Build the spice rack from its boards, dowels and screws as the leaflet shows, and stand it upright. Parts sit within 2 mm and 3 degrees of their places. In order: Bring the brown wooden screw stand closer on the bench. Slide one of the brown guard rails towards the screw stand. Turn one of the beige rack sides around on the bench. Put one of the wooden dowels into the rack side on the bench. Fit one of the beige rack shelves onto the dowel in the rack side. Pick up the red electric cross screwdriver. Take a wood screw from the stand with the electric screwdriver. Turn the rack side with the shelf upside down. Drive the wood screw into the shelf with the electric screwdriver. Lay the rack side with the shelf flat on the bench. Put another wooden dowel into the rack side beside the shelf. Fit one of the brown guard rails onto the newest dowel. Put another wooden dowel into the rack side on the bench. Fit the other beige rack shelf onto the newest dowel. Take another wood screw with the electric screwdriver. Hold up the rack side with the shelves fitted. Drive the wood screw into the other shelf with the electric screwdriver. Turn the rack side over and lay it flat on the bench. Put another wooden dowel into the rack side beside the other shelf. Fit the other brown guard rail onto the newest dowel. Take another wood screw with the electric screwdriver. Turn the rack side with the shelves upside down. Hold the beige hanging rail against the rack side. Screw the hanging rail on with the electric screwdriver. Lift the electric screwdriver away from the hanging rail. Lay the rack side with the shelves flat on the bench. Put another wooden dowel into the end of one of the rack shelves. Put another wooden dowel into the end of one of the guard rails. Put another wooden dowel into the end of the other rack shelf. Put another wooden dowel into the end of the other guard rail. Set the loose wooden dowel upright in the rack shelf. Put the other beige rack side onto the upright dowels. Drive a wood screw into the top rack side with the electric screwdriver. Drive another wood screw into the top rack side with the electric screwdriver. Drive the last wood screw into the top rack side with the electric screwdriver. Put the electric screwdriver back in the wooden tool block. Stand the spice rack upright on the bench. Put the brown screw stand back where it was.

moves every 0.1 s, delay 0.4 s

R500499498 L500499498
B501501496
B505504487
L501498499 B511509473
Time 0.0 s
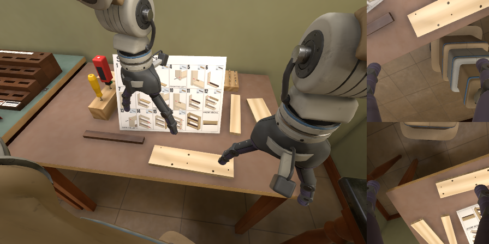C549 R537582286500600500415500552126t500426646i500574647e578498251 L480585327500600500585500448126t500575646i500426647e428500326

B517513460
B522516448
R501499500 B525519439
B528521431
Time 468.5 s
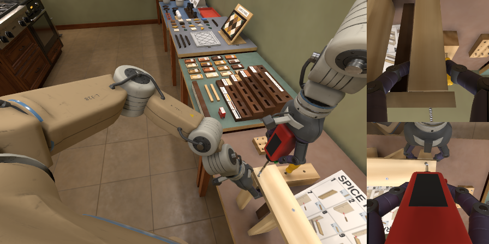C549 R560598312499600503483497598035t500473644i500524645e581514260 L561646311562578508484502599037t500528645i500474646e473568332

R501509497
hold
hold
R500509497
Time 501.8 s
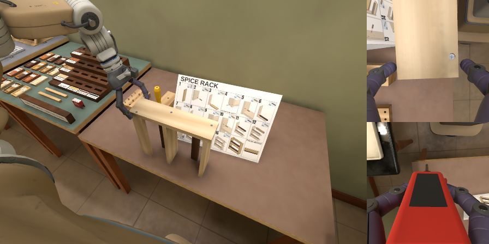C549 R598586264500600500415500552035t500473645i500524646e623509218 L462612368534593485457501409086t500553646i500450646e410534333

Lt500478499i500526497
Lt500462495i500547487
Lt500456489i500559475
hold
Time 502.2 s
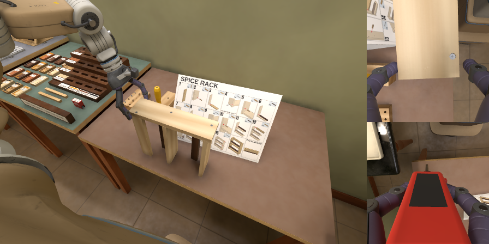C549 R598586264500600500415500552035t500473645i500524646e623509218 L462612368534593485457501409084t500555646i500455646e410534333

Lt500453486i500560471
Lt500454487
Li500561471
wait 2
L498489499499500499500
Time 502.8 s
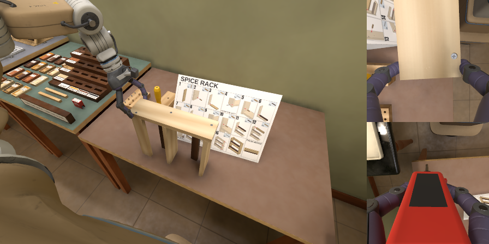C549 R598586264500600500415500552035t500473645i500524646e623509218 L462613368534593485458501409072t500547646i500458646e410534333

L496480500498500497500
L493468502497500494500
L492460502497500493500
L507462495496500490500e504485499
L524470487494500488500e501492499
L534476483494501487500
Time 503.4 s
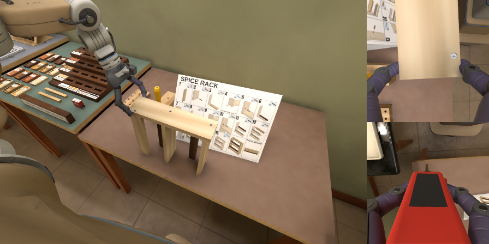C549 R598586264500600500415500552035t500473645i500524646e623509217 L461608369537591483458500409072t500547646i500458646e409532332

L537479481494501487500
L538481480494500486500
L538484480494500487500
L540486479496500491500
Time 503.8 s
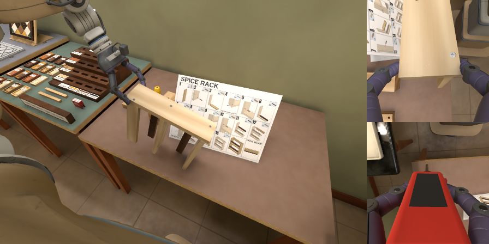C549 R598586264500600500415500552035t500473645i500524646e623509217 L466594366550583477458500409072t500547646i500458646e408529332

L542487479498500496500
L543490478
L544492478
L542495478
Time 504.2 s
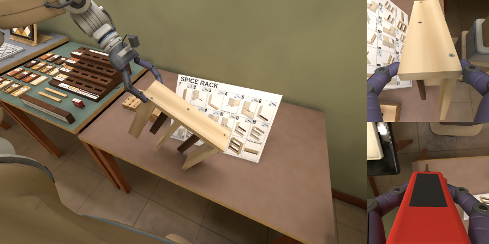C549 R598586264500600500415500552035t500473645i500524646e623509217 L483587359564571471458500409072t500547646i500458646e407533332

L542498478e521501510
L541500478e523501510
L541503478e527502510
L542505478e531504510
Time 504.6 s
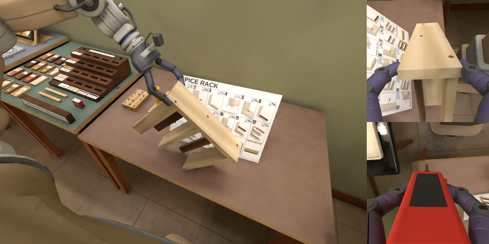C549 R598586264500600500415500552035t500473645i500524646e623509218 L501583351564570470458500409072t500547646i500458646e412533335

L543507478e533505510
L544510477e536508509
L545513477e540508507
L544516478e541510505
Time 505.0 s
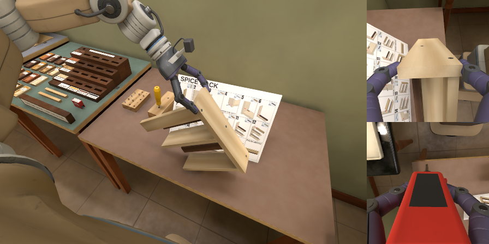C549 R598586264500600500415500552035t500473645i500524646e623509218 L518584342564570470458500409072t500547646i500458646e423533339

L543519478e541511503
L538520480
L531518483
L522515488
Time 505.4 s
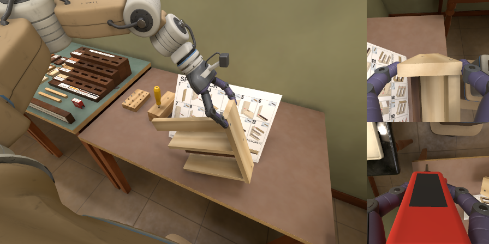C549 R598586264500600500415500552035t500473645i500524646e623509218 L537590333564570470457500410072t500547646i500458646e439536341

L514510492
L506504495
hold
hold
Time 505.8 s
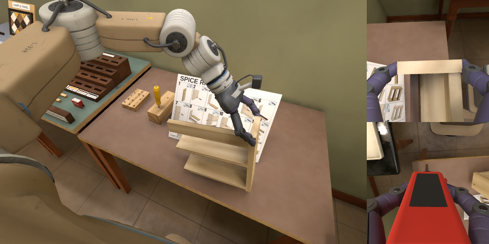C549 R598585264500600500415500552035t500473645i500524646e622509217 L553598326564570469457500410072t500547646i500458646e453540341

hold
Ri500448464 L491498503
L482499507500500501500
L471501511501500502500
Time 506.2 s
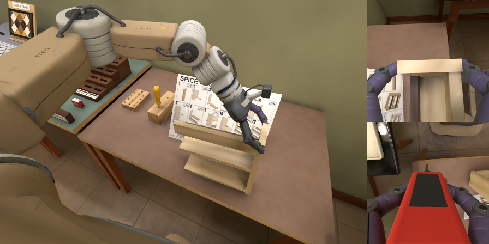C549 R598585264500600500415500552035t500473645i500524646e622509217 L556600324564570470457500410072t500547646i500458646e455542341

L462502516501499502500
L454501520502499503500e466493502
L448501523502500504500e464491500
L446501523502501504500e463491498
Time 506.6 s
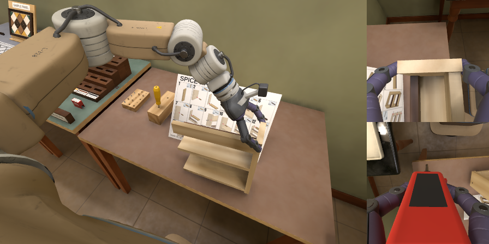C549 R598585264500600500415500552035t500473645i500524646e622509218 L551600326564571470457500410072t500547646i500458646e449541342

L446502523502501504500
L446501523503501504500
L447500523503500503500
L447501524503500504500
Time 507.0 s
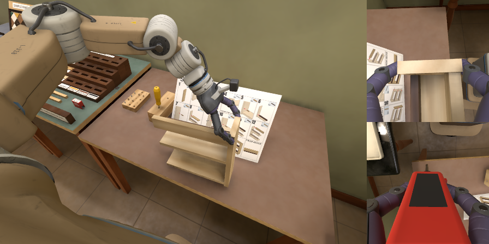C549 R598586264500600500415500552035t500473645i500524646e623510218 L533602335561574472458500409072t500547646i500458646e434540341

L448501523502501504500
L449501522502501504500e482492492
L450501521503500504500
L457500519503500503500
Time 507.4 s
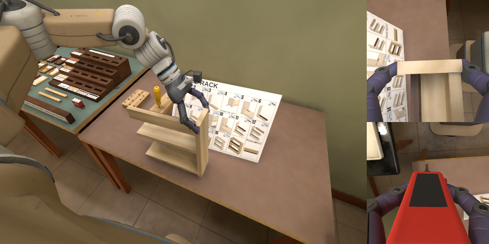C549 R598586264500600500415500552035t500473645i500524646e623509218 L510603346556578474458500409072t500547646i500458646e419537338

L465500515502500503500
L474499511
L484499506
L499499499502501501500
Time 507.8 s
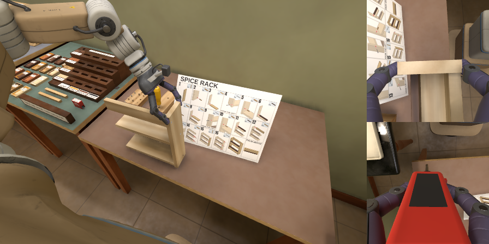C549 R598586264500600500415500552035t500473645i500524646e623509218 L489604355552582476458500409072t500547646i500458646e411535334

L512501493
L525500487
L533500484
L537502482
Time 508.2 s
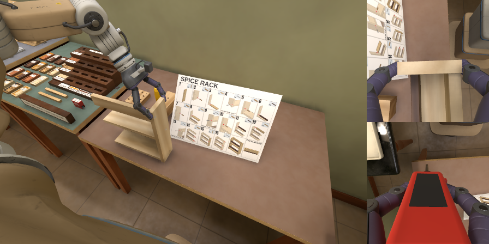C549 R598586264500600500415500552035t500473645i500524646e623509217 L480605360550583476458499409072t500547646i500458646e410535334

L535504483500500499500e519502507
L527505487e515501506
L517504491
L508502494
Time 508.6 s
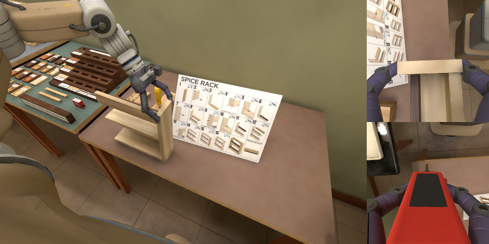C549 R598586264500600500415500552035t500473645i500524646e623509218 L490606355549584477458500409072t500547646i500458646e415536336

L503501497
hold
hold
L506501495501500501500
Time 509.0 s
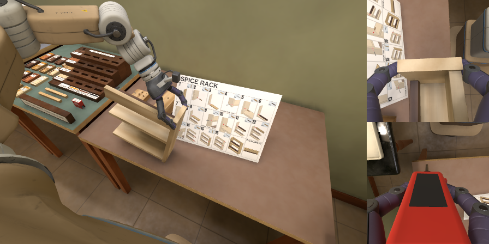C549 R598586264500600500415500552035t500473645i500524646e623509218 L500608351549584477458500409072t500547646i500458646e419536338

L514502492502500503500
L522504489502500505500
L528506486503500506500
L533510483504501506500
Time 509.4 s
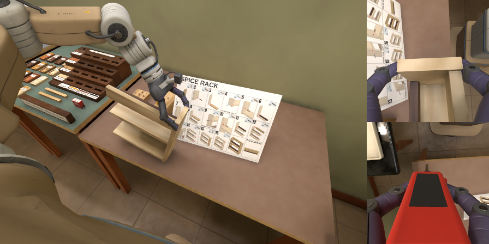C549 R598586264500600500415500552035t500473645i500524646e623509218 L501608350549585478458500409072t500547646i500458646e420536338

L536514482504501507500
L536517482504500508500
L534520482504500508500e553502499
L529519485504500507500
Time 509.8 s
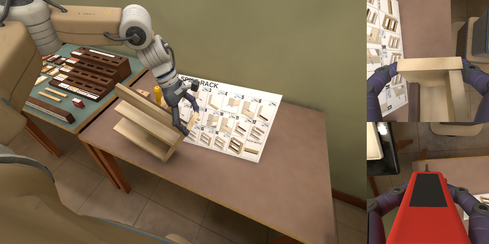C549 R598586264500600500415500552035t500473645i500524646e623509218 L512612345540590481458500409072t500547646i500458646e433536341

L523516488503500505500
L516512491502500503500
L509509494502500502500
L498508499502500504500
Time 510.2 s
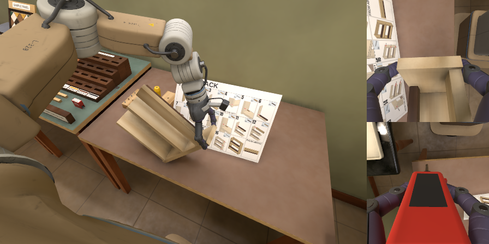C549 R598586264500600500415500552035t500473645i500524646e622509218 L526621338529595486458500409072t500547646i500458646e454537341

L488511504503500506500
L476519509505500509500
L468527513506501512500
L463532516507501514500
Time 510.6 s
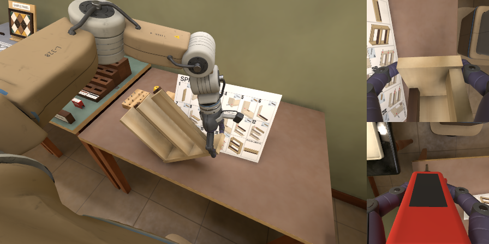C549 R598585264500600500415500552035t500473645i500524646e622509218 L531626336524597489458500409072t500547646i500458646e463539339

L459537517508500517500
L459540516508500517500
L460541516508501517500
L461540516508501516500
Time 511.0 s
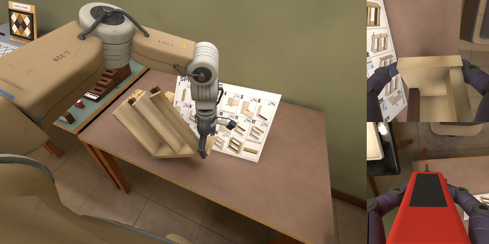C549 R598586264500600500415500552035t500473645i500524646e622509218 L520636341507600497457500410072t500547646i500458646e466542338

L463538515508500515500
L469532513507500513500e516536484
L474527511506500511500e513537482
L480520508504500508500e510530483
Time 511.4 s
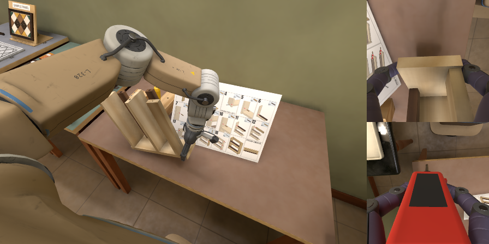C549 R598586264500600500415500552035t500473645i500524646e622509218 L503654349482598508457499410072t500547646i500458646e474553334

L483515506503500506500
L487512505503500505500
L488511504503500504500
L489509503503500504500
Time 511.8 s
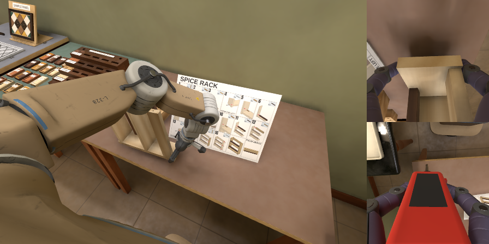C549 R598586264500600500415500552035t500473645i500524646e622509218 L492667354466593516457499410072t500547646i500458646e479567327

L490505503502500503500
L494501501501500502500
L496498500
hold
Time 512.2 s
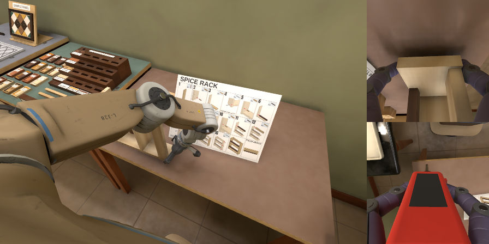C549 R598586264500600500415500552035t500473645i500524646e622509218 L487673356459589519457500410072t500547646i500458646e483575321

hold
L498499499t500476497i500535492
Lt500499500i500500501
Lt500502500i500498500
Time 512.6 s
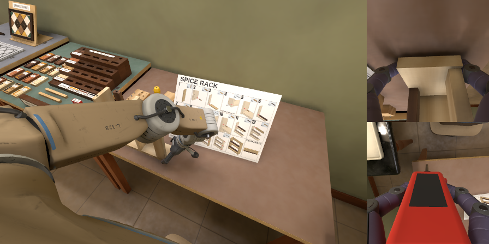C549 R598586264500600500415500552035t500473645i500524646e622509218 L486674357457588520457500410072t500547646i500458646e484577318

Lt500504500i500497500
Lt500510500i500489499
Lt500517499i500481499
Lt500511500i500484500
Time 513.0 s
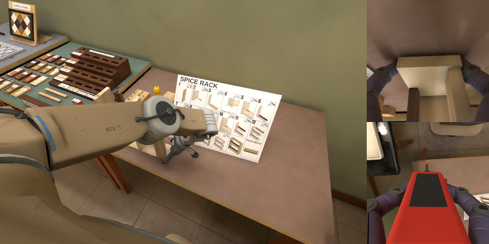C549 R598586264500600500415500552035t500473645i500524646e622509218 L486675357457588520457500410077t500548646i500455647e485578317

Lt500504500i500492500
Li500499500
hold
Li500501500
